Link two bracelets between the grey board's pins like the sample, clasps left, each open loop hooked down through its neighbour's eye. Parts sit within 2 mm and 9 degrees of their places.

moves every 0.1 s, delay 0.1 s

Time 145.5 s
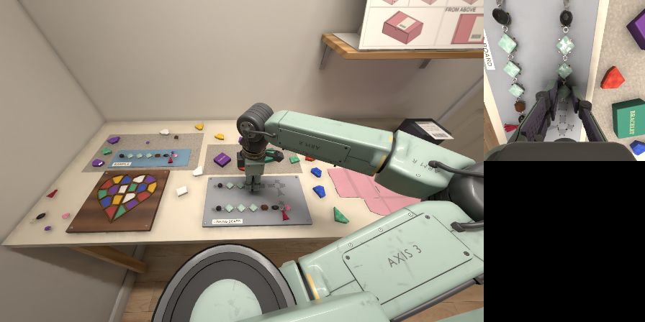C549 R509619331500600500494500600027e580550275 E489549

hold
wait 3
R500497500
R500493500
R499489501
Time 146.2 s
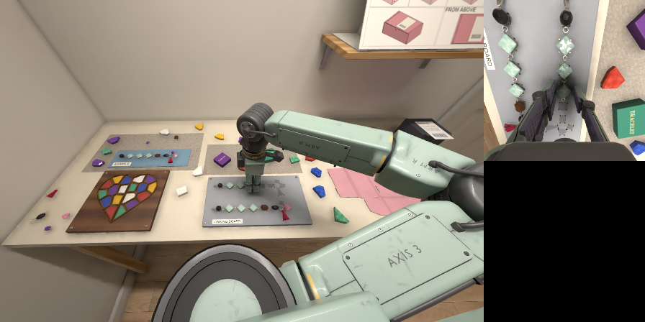C549 R509619330500600500494500600032e580549275 E489549

R496487502
R488487506500497500500
R477489511500495500500
R463493518500492500500
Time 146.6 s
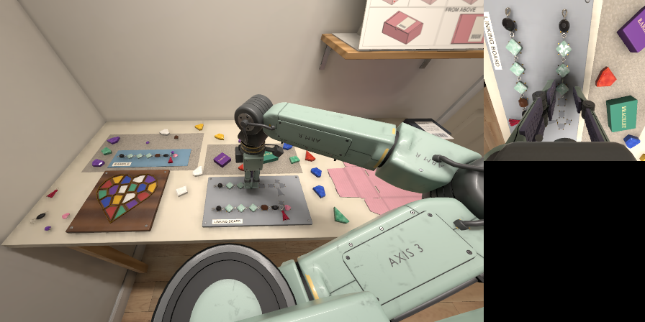C549 R507614332500600500492500600032e578547277 E489549

R453497523500490500500
R445499527500488500500e465499558
R442500528501488500500e460502557
R442500528501487501500
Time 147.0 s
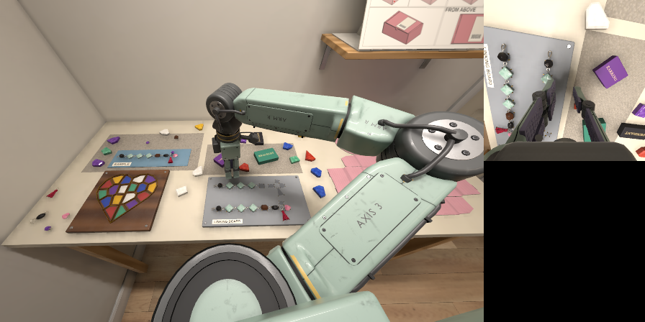C549 R488612340501600500479501598032e567545296 E489549

R440500529501487501500
R440500529500487501500
R441500529500487500500
R441500530501487500500
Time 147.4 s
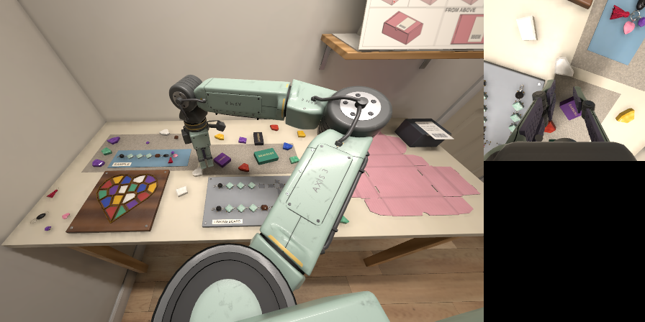C549 R464612352501600500462501592032e547546316 E489549

R441500529501487501500
R441500529501487501500
R442500530501488501500
R442501530501488500500
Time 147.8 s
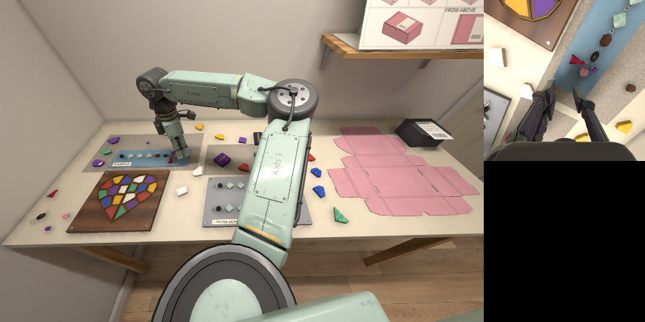C549 R439612363500600499445501584032e523549329 E489549

R441501530501487501500
R441501530501487501500
R443501529501487501500
R447504526501488500500
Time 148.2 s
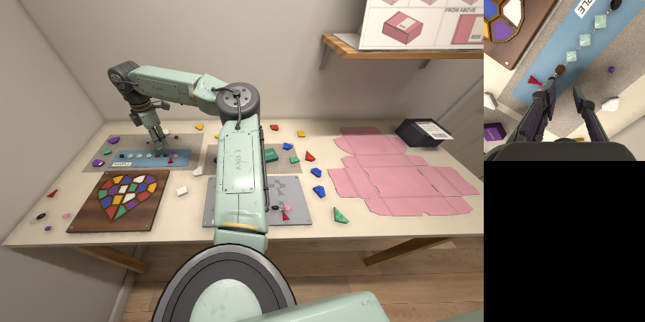C549 R415612375500600499431501573032e495554334 E489549

R456506523502491500500
R468509518502493501500
R481511512501496501500
R492510507501498500500
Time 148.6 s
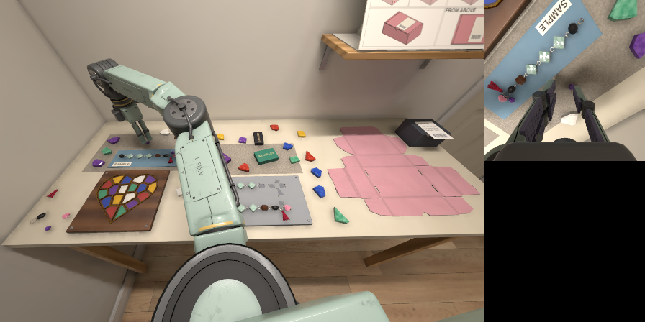C549 R396614383500600499422501562032e469559331 E489549

R498507503
R501504501
hold
hold
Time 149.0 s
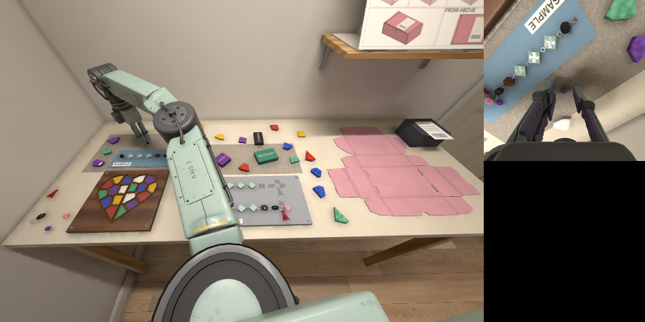C549 R394617385500600500420500561032e465562330 E489549

hold
hold
R500502500500500500490
R500505500
R500508500
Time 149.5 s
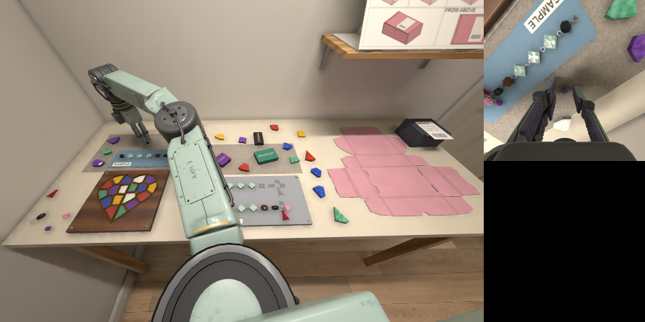C549 R394617385500600500420500561029e465562330 E489549

R500509500500500501500
R500509500
R500508500
R499506499
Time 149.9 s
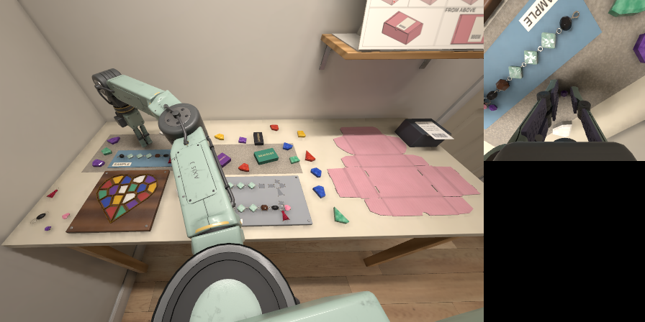C549 R394621385499600500421499561022e466563330 E489549

hold
R500501500
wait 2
R500500500500500500489
hold
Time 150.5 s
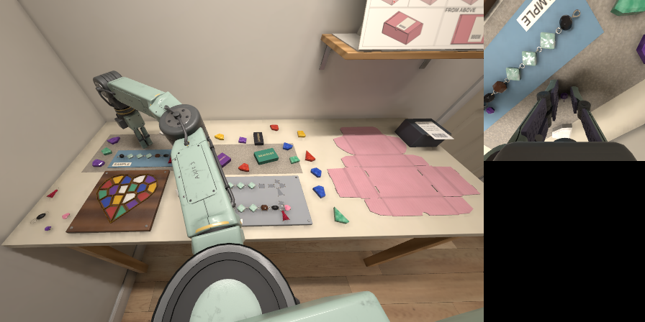C549 R394622385500600500420499561022e467564331 E489549

hold
hold
hold
hold
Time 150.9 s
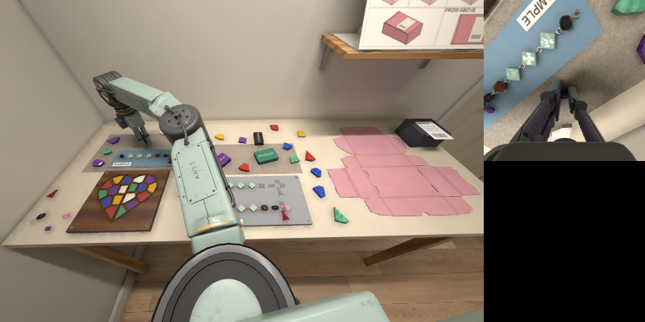C549 R394622385500600500420499561013e467564331 E489549

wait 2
R500496500
R500491500
R501484499
R503481498500498500500
R511480494500492500500
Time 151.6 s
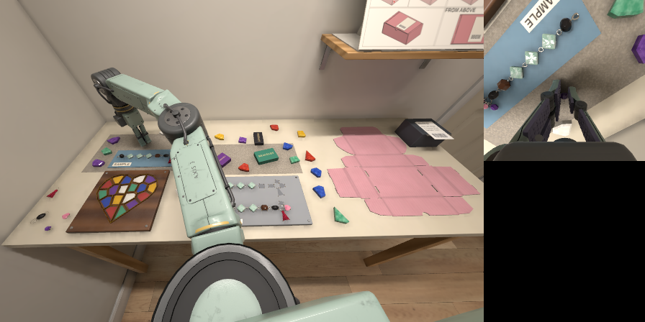C549 R394619385499600500421499561013e466562330 E489549

R521483490500484500500
R535488484500475500500
R544495478500467499500
R551499475499462499500
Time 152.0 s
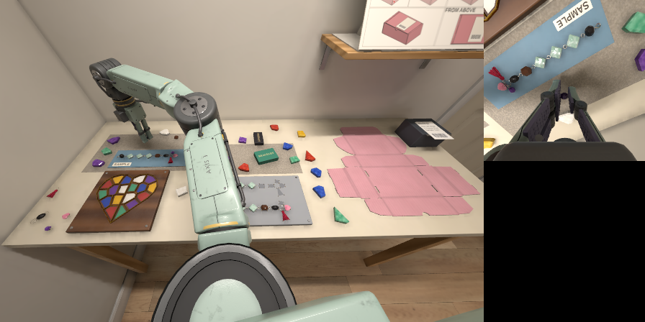C549 R402612381499600501410499543013e479557333 E489549

R553500473499460499500e565500502
R554500473499459500500
R555501472499459499500
R556500472499459499500
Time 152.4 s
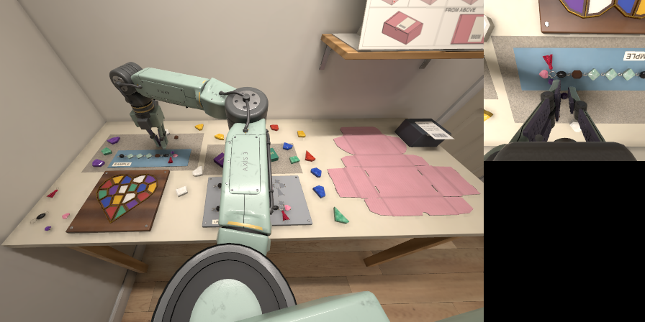C549 R423612370499600501401500489013e507556334 E489549

R555501472499458499500
R554501473498459499500
R554501472498459499500
R554500472499459499500
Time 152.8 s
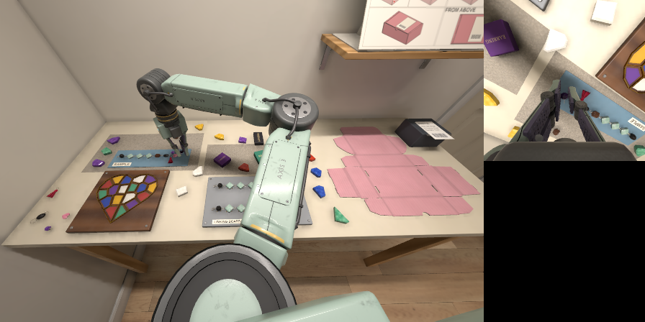C549 R446612359500600501424500435013e531557329 E489549

R555500472499458499500
R554500473499459499500
R555501473499459499500
R555500473499459499500
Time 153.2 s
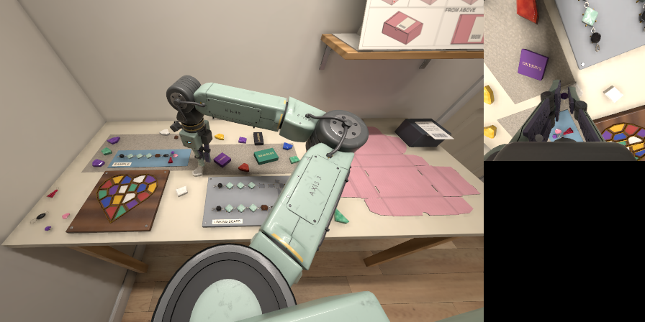C549 R468612348500600501472501404013e553561317 E489549

R554500473499459499500e542504454
R555501472499458499500e541504448
R556501472499458499500e538497441
R555500472499458500500e534503438
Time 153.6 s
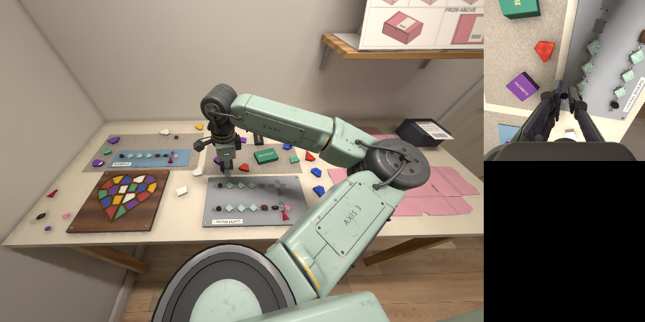C549 R491612337500600501529501404013e572564298 E489549

R554500473499459499500e529497434
R553501473499460499500e523504435
R552501474499461499500e517499433
R548503476499463500500e512506438
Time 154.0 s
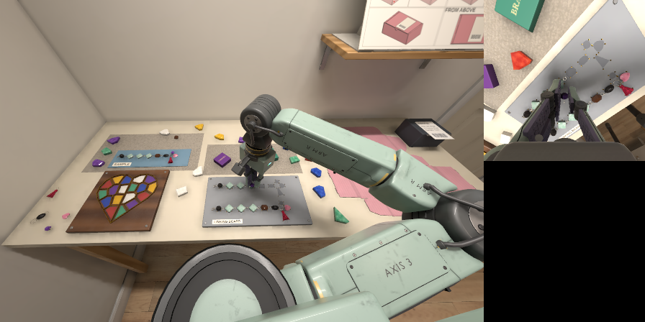C549 R513612326500600501578501437013e584565271 E489549

R542506479499468499500e507504446
R530510485499477499500e502500462
R518511491499486499500e501499476
R509510496500493499500e500502489
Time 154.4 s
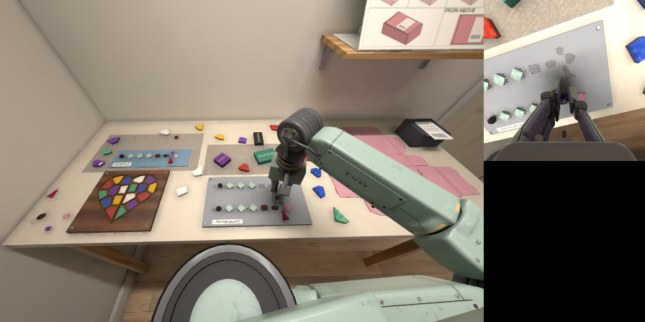C549 R530615318500600500597501477013e588566249 E489549

R503507499
R500504500500500500500
hold
hold
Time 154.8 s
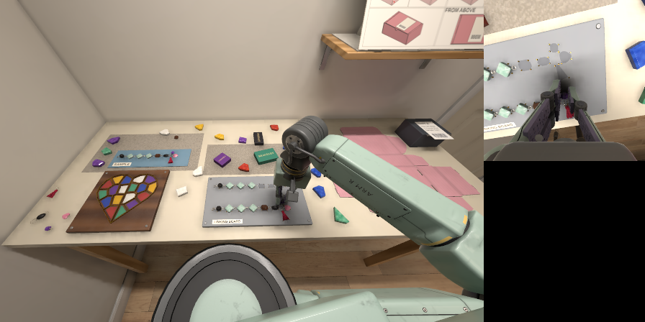C549 R533618317500600500599500483013e588567245 E489549

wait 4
R500500501
R500501501
R500502501
R500503500
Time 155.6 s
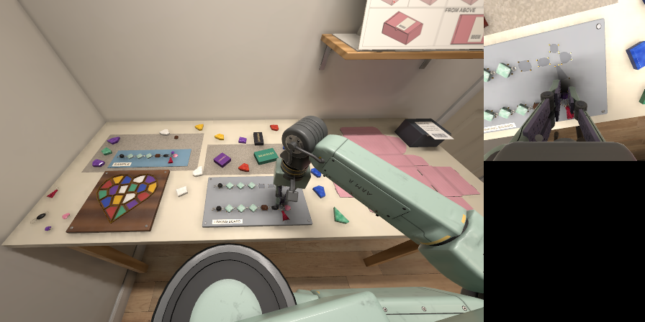C549 R533618317500600500599500483013e588567246 E489549

R500503500500499500500
R500503500
hold
hold
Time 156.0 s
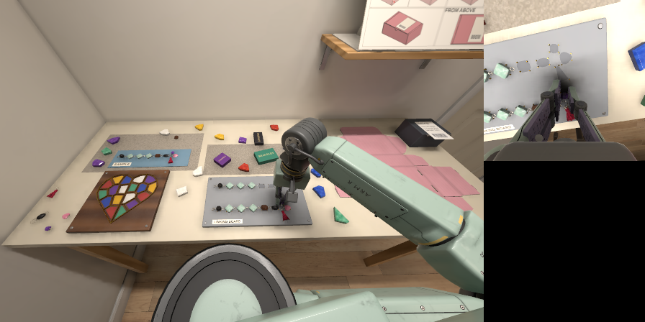C549 R533619317500600500599500484013e588568246 E489549

hold
R500500500500500500514
hold
hold
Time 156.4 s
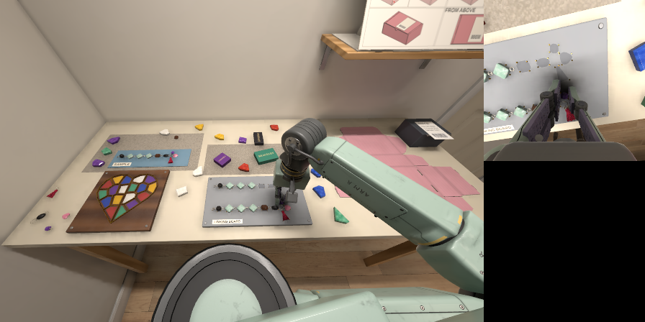C549 R533619317500600500599500484016e588568246 E489549

hold
hold
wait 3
R500497500
R500493500
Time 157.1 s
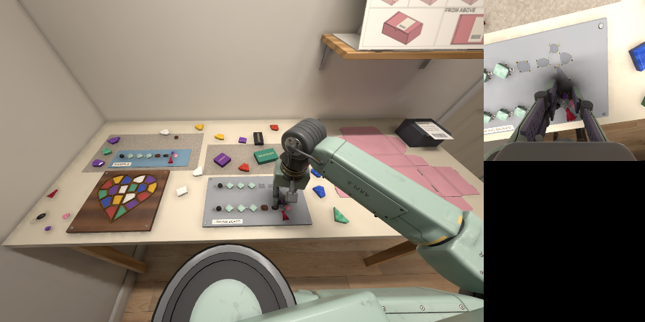C549 R533619317500600500599500484027e588568246 E489549

R499489500
R497487502
R490487508500499500500
R481489515500498500500
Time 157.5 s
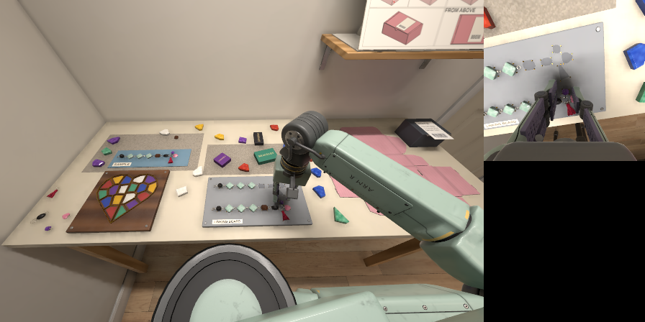C549 R532614317500600500599500484027e588566247 E489549

R469493524499497500500
R460497530500496500500
R454500535500495500500
R452500536500495500500
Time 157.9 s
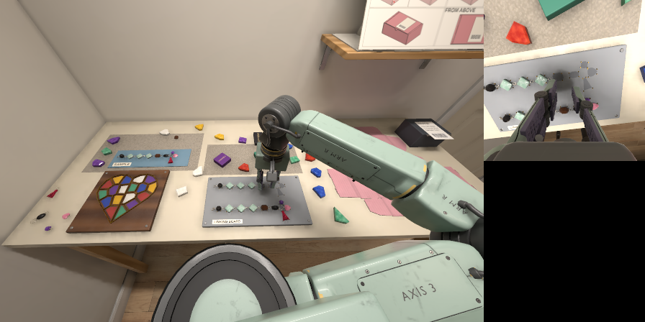C549 R518612328500600500599500489027e585561264 E489549

R451500537501495500500
R451500537501495501500
R450500538501495501500
R451500537501495500500
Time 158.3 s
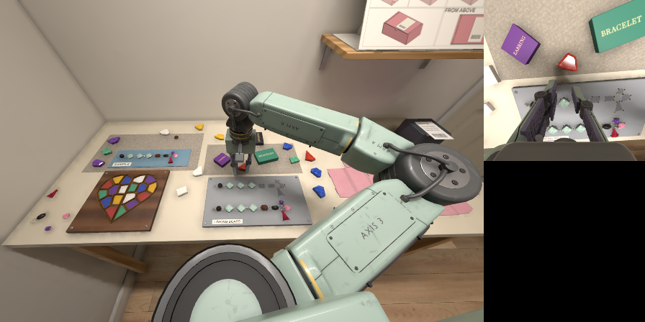C549 R497612343500600499600500496027e575557291 E489549

R451500537501495500500
R450500538501495501500
R450500538501495501500
R451500537501495500500
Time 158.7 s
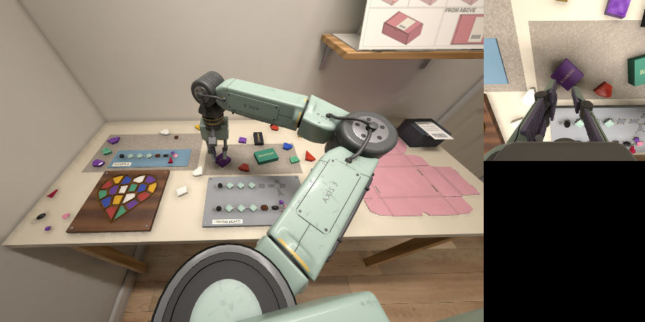C549 R477612358500600499600500503027e557556312 E489549

R451500537501495500500
R452500537501495501500
R451500538501495501500
R451501538501495500500
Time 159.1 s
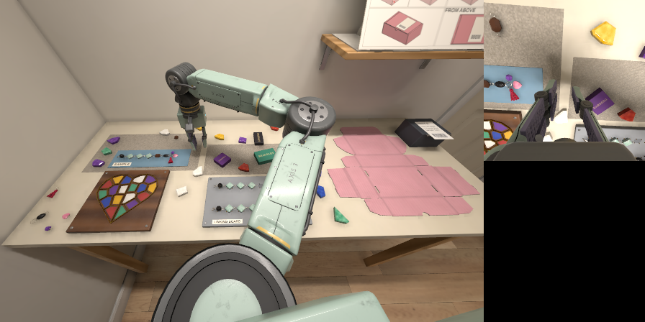C549 R456612373500600499599500510027e536557326 E489549

R452501537501495500500
R451501538501494501500
R455503535501495501500
R462506531501496500500
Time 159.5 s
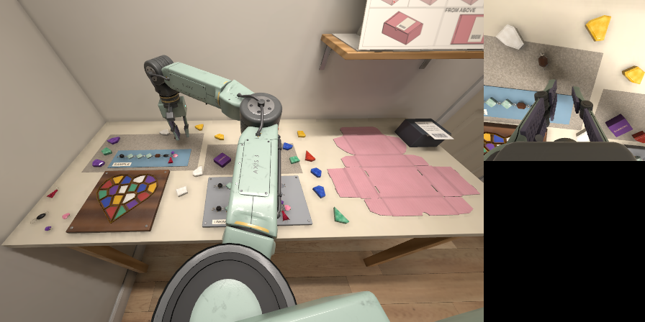C549 R435612388500600499598500518027e511559335 E489549

R473509523502497500500
R484511515502498500500
R494510508
R498507503
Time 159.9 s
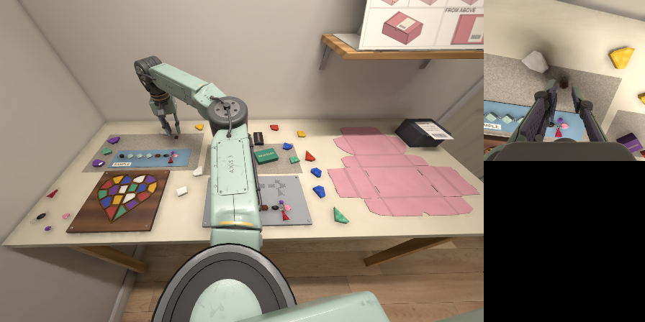C549 R425615396500600500598500521027e492562336 E489549

hold
hold
hold
hold
hold
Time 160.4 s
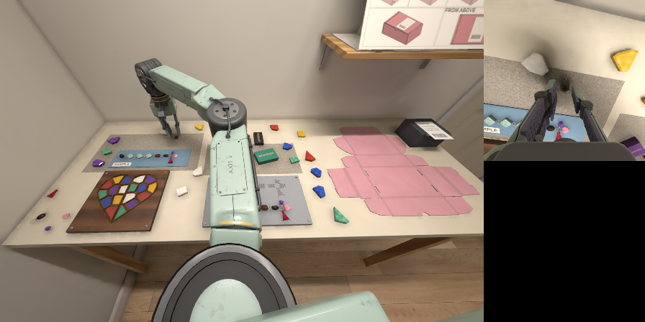C549 R425617396500600501598500521027e492563336 E489549

R501502500
R501505500
R501508500
R500510500499500500500
R500510500
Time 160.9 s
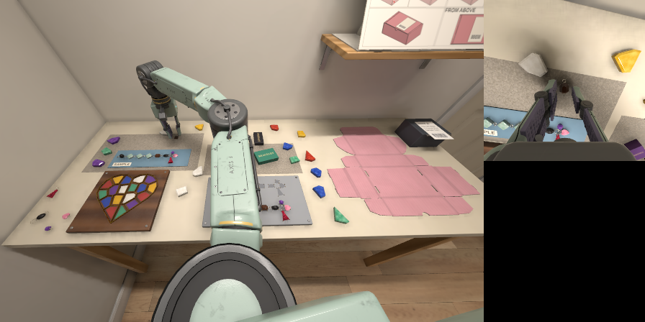C549 R425619396500600500598500521027e493563336 E489549

R500509500
R501505500
R500503500
hold
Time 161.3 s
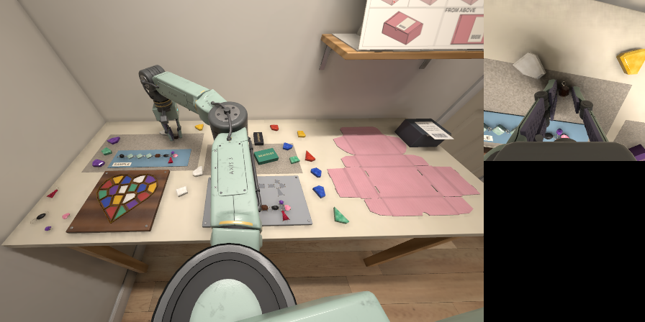C549 R425622396500600500598500521027e493565336 E489549

hold
hold
R500500500500500500488
hold
hold
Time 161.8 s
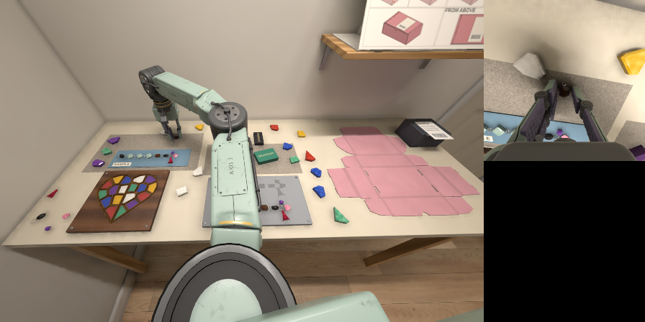C549 R425622396500600500598500521026e492565336 E489549

hold
hold
hold
R500499500500500500496
R500496500
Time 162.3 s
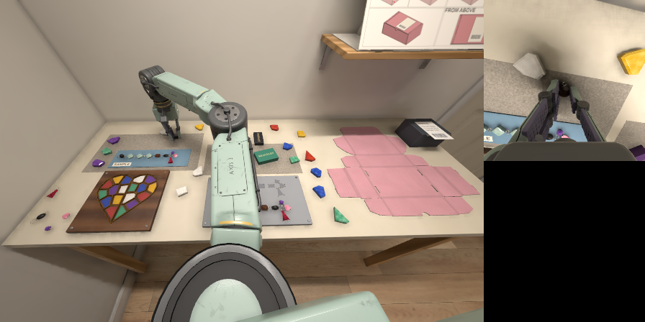C549 R425622396500600500598500521018e492565336 E489549

R501491500
R501485499
R503481497500502500500
R511482492500506500500
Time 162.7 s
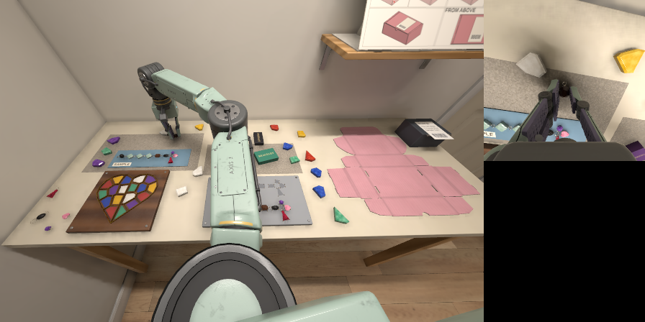C549 R425619396500600500598500521018e493564336 E489549

R521484485500511500500
R534489476500518500500
R543495469499523500500
R550499465499527501500
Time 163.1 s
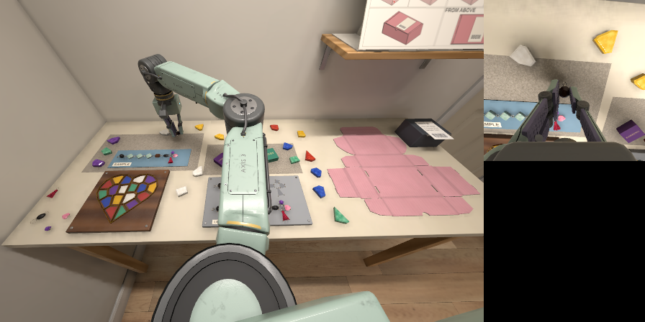C549 R433612390500600501600500506018e505559335 E489549

R552499463499529501500
R554500461499530500500
R553501461498529500500
R554501460498529500500
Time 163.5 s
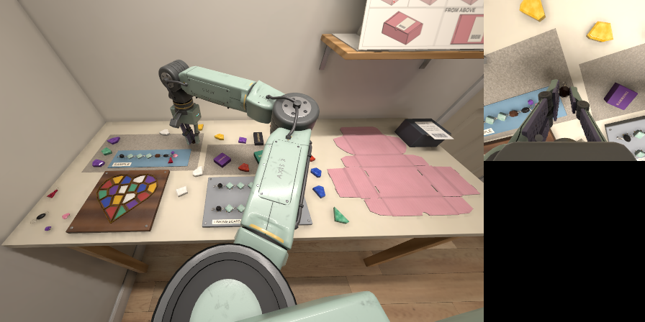C549 R454612376499600502595501467018e532556328 E489549

R554500461499530500500
R554500461499530500500e549488458
R553500462498529500500e545488454
R553501462498529500500
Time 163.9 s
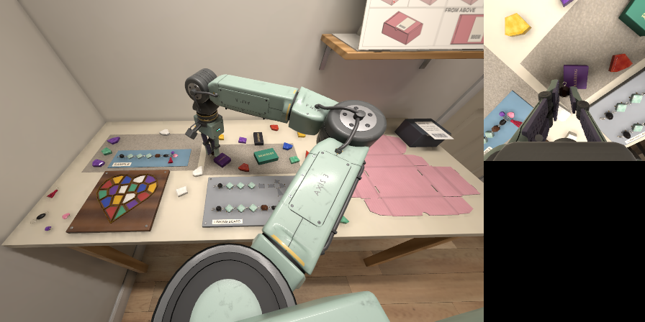C549 R476612360499600502573502432018e555552313 E489549

R554501461499529500500
R553500462499529500500
R553501462499529500500
R549503465499527499500
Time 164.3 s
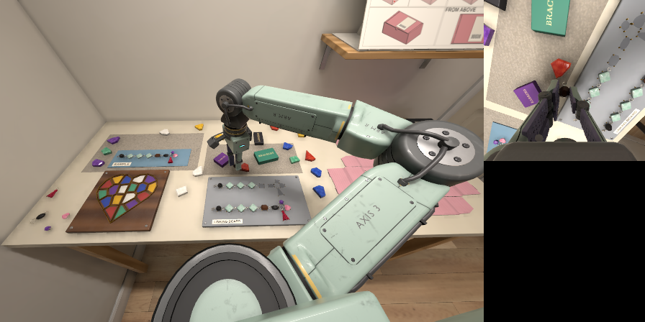C549 R498612344499600501540501408018e572548290 E489549

R541506470499523499500
R530509478499517500500
R518510487499510500500
R508509495
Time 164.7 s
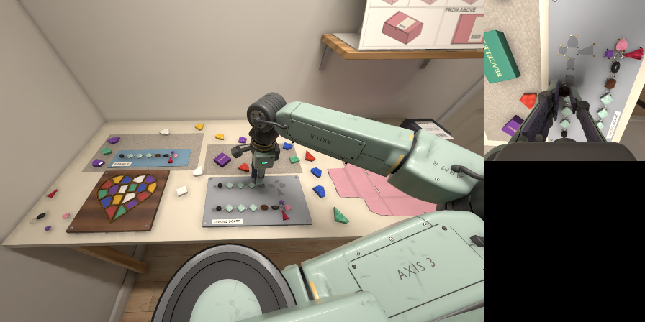C549 R516614332500600501508501400018e581548269 E489549

R503507499
R501504500
hold
hold
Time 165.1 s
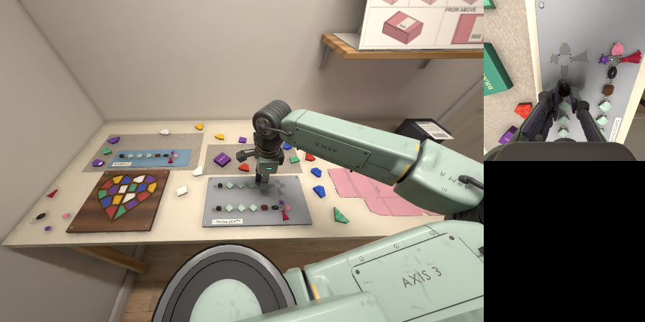C549 R518617330500600500504500400018e582549267 E489549

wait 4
R500501500500501500500
R500502500
R500503500
R500504500
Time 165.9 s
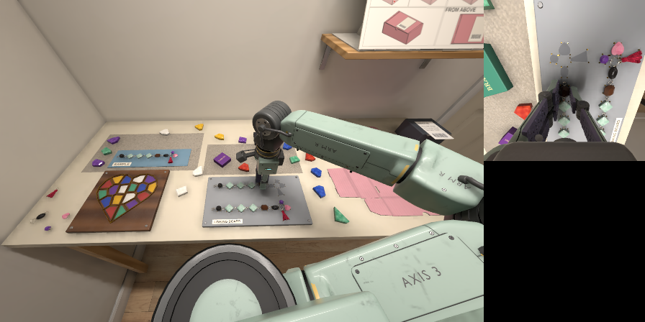C549 R518618330500600500503500400018e582549267 E489549

R500504500
R500503500
hold
hold
R500501500500500500510
